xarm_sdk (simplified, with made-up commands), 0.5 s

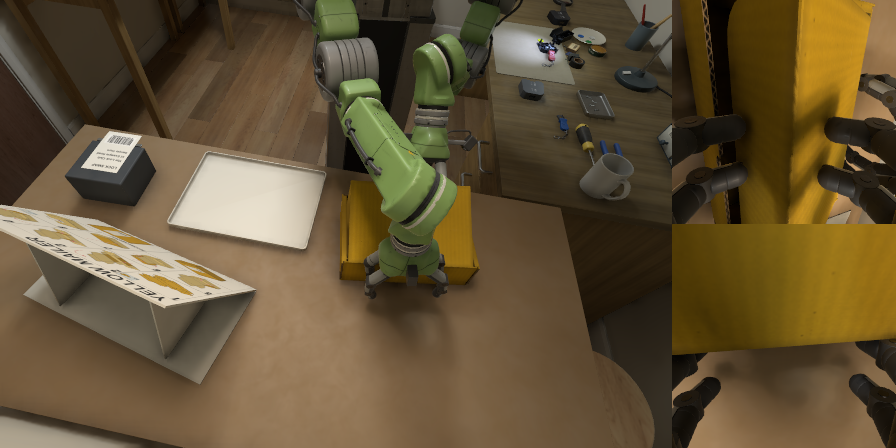R 648 -19 53, 0 14 -99, 4 99 14, 100, tips 18 -58 147, 18 58 147, -18 58 147, -18 -58 147. L 500 23 99, 58 -3 -81, 81 -3 58, 48, tips 19 32 130, 18 -32 131, -18 -33 132, -18 31 131. Base. Camera 920 -183 642, -56 6 -82, 3 100 6
right.set_servo_cartesian([647.5, -19.0, 52.7, 171.9, -0.1, 177.9])
right.set_gripper_position(676)
right.move_thumb(18.3, -58.2, 146.6)
right.move_index(18.4, 58.0, 146.9)
right.move_middle(-18.4, 57.7, 146.9)
right.move_ring(-18.4, -57.7, 147.1)
left.set_servo_cartesian([500.3, 22.7, 99.0, 144.2, 0.3, 87.7])
left.set_gripper_position(322)
left.move_thumb(18.7, 32.1, 130.1)
left.move_index(18.4, -31.6, 130.8)
left.move_middle(-18.4, -32.5, 131.9)
left.move_ring(-18.4, 31.4, 130.7)
base.move(0.0, 0.0, 0.0)

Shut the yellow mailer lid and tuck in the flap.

right.set_servo_cartesian([647.8, -19.3, 52.4, 171.9, -0.1, 177.9])
right.set_gripper_position(672)
right.move_thumb(18.4, -58.2, 146.6)
right.move_index(18.4, 57.8, 147.2)
right.move_middle(-18.4, 58.0, 146.9)
right.move_ring(-18.4, -57.9, 147.0)
left.set_servo_cartesian([480.4, 23.8, 78.7, 166.3, 0.0, 87.7])
left.set_gripper_position(250)
left.move_thumb(18.7, 26.9, 129.8)
left.move_index(18.4, -24.1, 129.1)
left.move_middle(-18.4, -25.4, 129.7)
left.move_ring(-18.4, 24.3, 129.1)
